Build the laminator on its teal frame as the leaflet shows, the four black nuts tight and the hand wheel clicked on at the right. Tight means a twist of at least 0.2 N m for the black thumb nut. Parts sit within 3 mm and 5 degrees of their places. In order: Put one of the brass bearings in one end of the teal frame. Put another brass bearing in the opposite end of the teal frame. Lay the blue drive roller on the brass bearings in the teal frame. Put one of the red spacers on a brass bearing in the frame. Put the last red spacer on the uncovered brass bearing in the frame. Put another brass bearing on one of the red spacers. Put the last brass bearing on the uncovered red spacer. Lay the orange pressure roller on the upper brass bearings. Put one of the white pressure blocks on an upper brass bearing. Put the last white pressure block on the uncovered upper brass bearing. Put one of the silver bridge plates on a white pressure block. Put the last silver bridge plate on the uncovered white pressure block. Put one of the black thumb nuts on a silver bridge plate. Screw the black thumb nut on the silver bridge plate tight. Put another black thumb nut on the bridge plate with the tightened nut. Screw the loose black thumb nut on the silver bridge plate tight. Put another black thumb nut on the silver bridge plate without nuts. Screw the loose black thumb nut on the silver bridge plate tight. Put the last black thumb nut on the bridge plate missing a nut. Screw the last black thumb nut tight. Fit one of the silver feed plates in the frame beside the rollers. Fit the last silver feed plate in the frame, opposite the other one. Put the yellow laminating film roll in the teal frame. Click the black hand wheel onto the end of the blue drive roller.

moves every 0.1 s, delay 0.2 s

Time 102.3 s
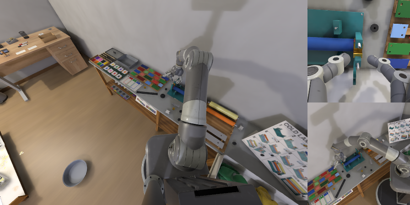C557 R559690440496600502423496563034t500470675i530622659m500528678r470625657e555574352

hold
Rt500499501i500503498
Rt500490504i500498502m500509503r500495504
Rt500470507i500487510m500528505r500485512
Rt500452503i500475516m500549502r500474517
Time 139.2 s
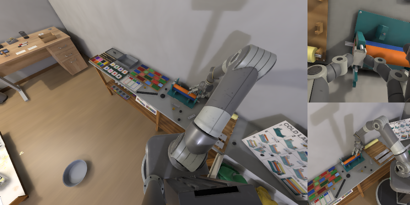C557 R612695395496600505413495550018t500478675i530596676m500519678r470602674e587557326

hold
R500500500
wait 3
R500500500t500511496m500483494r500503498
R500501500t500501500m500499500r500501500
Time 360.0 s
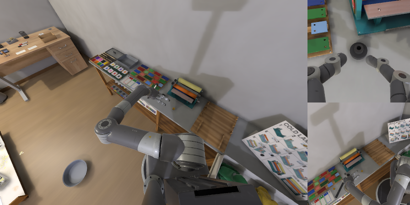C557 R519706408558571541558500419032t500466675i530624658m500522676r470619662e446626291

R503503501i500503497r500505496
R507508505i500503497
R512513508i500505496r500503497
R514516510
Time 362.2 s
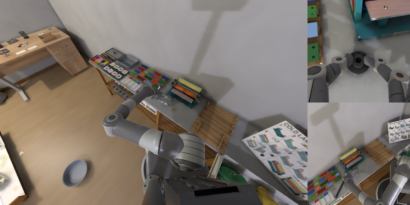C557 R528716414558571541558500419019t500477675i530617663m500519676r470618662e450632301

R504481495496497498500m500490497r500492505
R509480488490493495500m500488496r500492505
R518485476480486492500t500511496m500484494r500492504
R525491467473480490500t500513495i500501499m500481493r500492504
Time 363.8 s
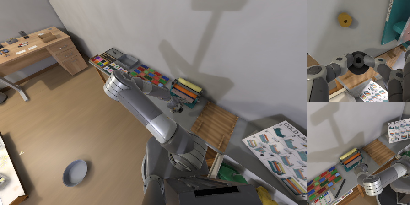C557 R565705360559580493559463572018t500478675i530603673m500519676r470595676e475575325

R518509476479485503500
R512513484486490502500
R505513493
R500510499499500500500
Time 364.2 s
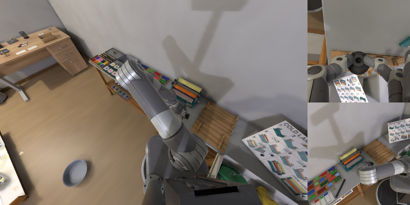C557 R575708347559578480535497593018t500478675i530603673m500519676r470595676e483574333

R500505500t500515494i500504497m500479492r500498501
Rt500509497i500504498m500488496r500497502
Rt500508498m500490497r500498501
Ri500505497
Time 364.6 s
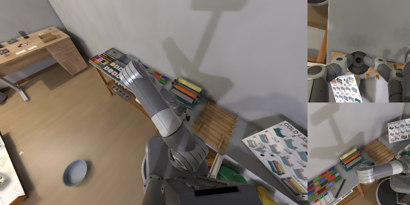C557 R575711346559578479534500594018t500477675i530602674m500519677r470594676e483577335

R500501500r500501499
R500505500
R500509500500500501500
R500511500
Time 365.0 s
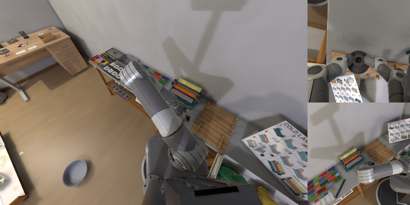C557 R575711346559578479534500594019t500477675i530608671m500520677r470593677e483578335

R501510500
R500507500501501500500
hold
R500501500
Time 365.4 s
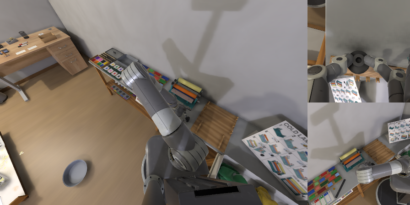C557 R575716346559578479534500594019t500477676i530608671m500520677r470594676e484581337

hold
hold
Rt500507497m500491497
Rt500503499m500496499
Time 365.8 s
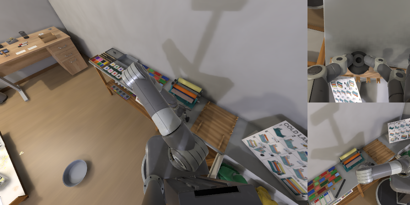C557 R575716346558578479535500594019t500477675i530608671m500520677r470594676e484581337

Rt500499500m500501500
Rt500498500m500502500
Rt500497500m500503500
Rt500496500m500503500
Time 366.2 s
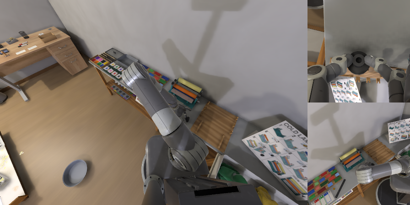C557 R575716346558578479535500594023t500476675i530608671m500522677r470594676e484581337

Rt500488500i500508495m500511500r500513493
Rt500481500i500511491m500519500r500517491
Rt500483500i500508494r500521488
Ri500506495m500511500r500514491
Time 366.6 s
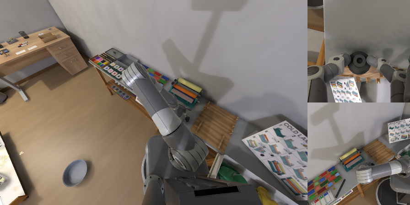C557 R575716346558578479535500594044t500465676i530612668m500533677r470604671e484581337

Ri500512490r500512491
Rr500508493
R500500500500500501500r500506495
R501499500501500504500
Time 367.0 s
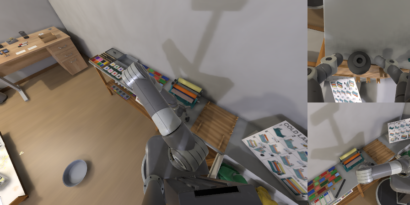C557 R575716346558578479535500594065t500455676i530620661m500543677r470621660e484581337

R502498499503500508500i500503497
R502498499505500513500
R503499499505500516500e561460511
R503499499505500516500i500503497
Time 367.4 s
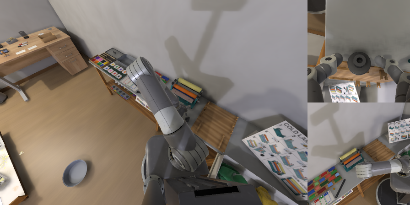C557 R576716346549585482534500594065t500455676i530622659m500543677r470624657e496571340

R503498499505500514500i500504496e563469503
R502498499505500513500
R502499500505500513500
R502499499504500513500
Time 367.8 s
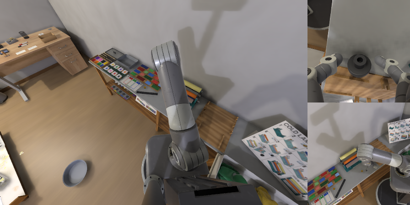C557 R576716346530595489534500594065t500455676i530622659m500543677r470624657e522558342

R502499499503500512500e558485491
R502499500504501511500
R502500500504501511500
R502500499504500511500
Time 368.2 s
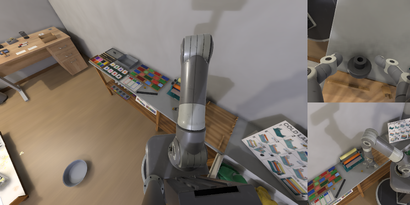C557 R576716346514599495534500594065t500455676i530622659m500543677r470624657e547551338

R502500499504500512500
R502500499503500512500e554499478
R502500499503500511500
R501500500504500511500
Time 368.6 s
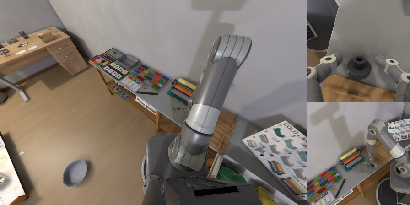C557 R577716346498600500533500594065t500455676i530622659m500543677r470624657e570550329

R502500499505500513500e550507472
R503501499505501514500
R502501500505501515500
R504501498504500511500
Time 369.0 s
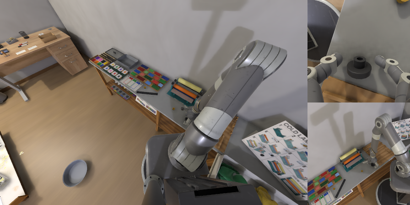C557 R577716345481598507533500594065t500455676i530622659m500543677r470624657e589552318

R509501497502500505500
R509502496
R509501497
R507500497
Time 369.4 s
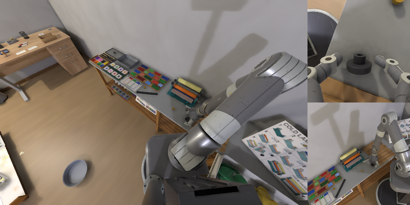C557 R580716344472595510533500594065t500455676i530622659m500543677r470624657e600555311

hold
hold
hold
hold
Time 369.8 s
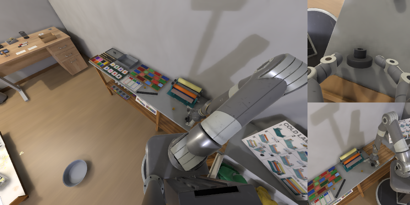C557 R582716344471595510533500594065t500455676i530622659m500543677r470624657e600555310

Rt500513500m500490501
Rm500491502
Rm500491501
Rt500506500m500490500
Rt500507500m500488500
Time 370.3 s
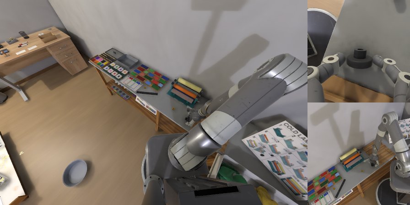C557 R582716344471595510533500594050t500464676i530622659m500537679r470624657e600555310

Rt500510499
Rt500512499m500489499
Rt500514497
Rt500514497
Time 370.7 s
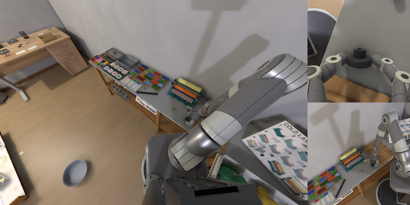C557 R582716344471595510533500594048t500466677i530622659m500536681r470624657e600555310

Rt500514496
hold
hold
R500496501e495496501
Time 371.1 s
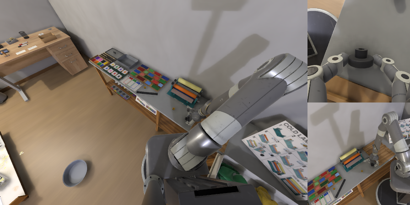C557 R582716344471595510533500594047t500469676i530622659m500539681r470624657e600555310

R500489501e490490499
R500479500e485482494
R501471500e480476489
R507465506501502499500e476473486
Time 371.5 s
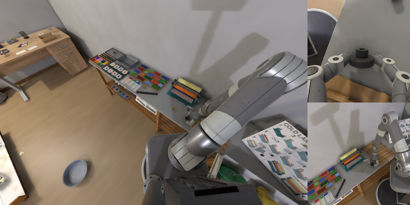C557 R582713344471595510533500594047t500470676i530622659m500540682r470624657e596550309

R514464513503504497500e474474485
R525470522505506495500e480481488
R533479529506507493500e489490493
R537486533507508492500e497496497
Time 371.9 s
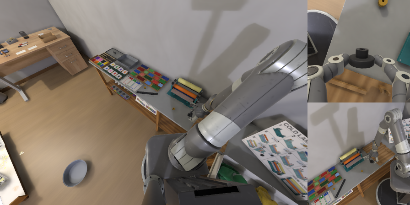C557 R587698348476596515537495593047t500470676i530622659m500540682r470624657e586540303

R538489534508509491500e502500498
R539490533508509491500
R538491533509509492500
R539493534510509492500
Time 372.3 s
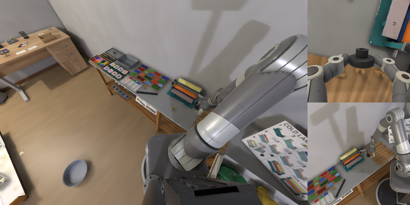C557 R604691362490596527547481586047t500470676i530622659m500540682r470624657e585539302

R538497533510509492500
R533509528509508493500
R525522522507506494500
R514529513
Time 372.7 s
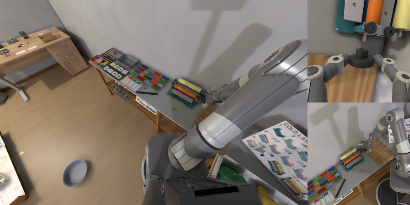C557 R621689377505592540555464575047t500470676i530622659m500540682r470624657e593545302

R505529504502501499500
R500523500
R500517499t500495500i500501499
R499508500t500493500
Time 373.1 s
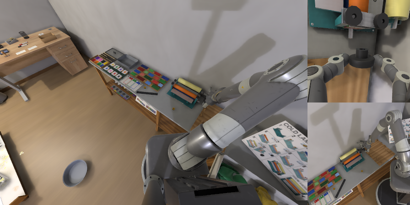C557 R627701382511589544557458571047t500470676i530622659m500540682r470624657e605555303

R499502500t500492500
Rt500498499
Rt500506499
Rt500514499m500491498
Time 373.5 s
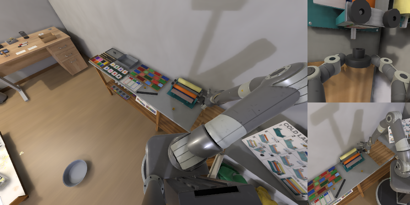C557 R626704382511589544557458571049t500460676i530620661m500532680r470624657e607557303

Rt500518498m500487498
Rt500516498m500485498
Rt500513498m500482497
Rt500510498
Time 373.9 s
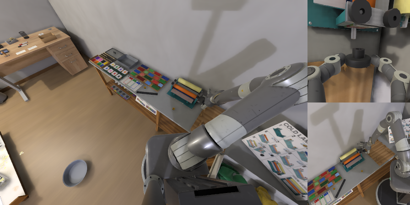C557 R626704382511589544557458571047t500464677i530620661m500534682r470624657e607557303

Rm500479495
hold
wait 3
R499504500
R499509501500501500500
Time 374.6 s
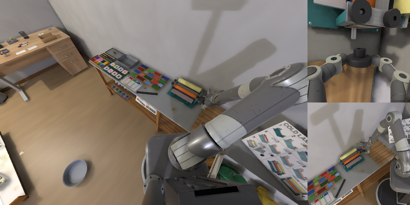C557 R626704382511589544557458571047t500465677i530620661m500535682r470624657e607557303

R499514502
R498516502
R497514501501501500500
R498511501
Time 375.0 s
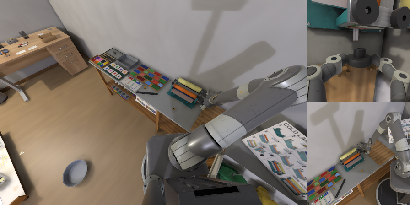C557 R626710382511589544557458571047t500465677i530620661m500535682r470624657e610562304

R499508500
R499505500
R498502501
R497500502
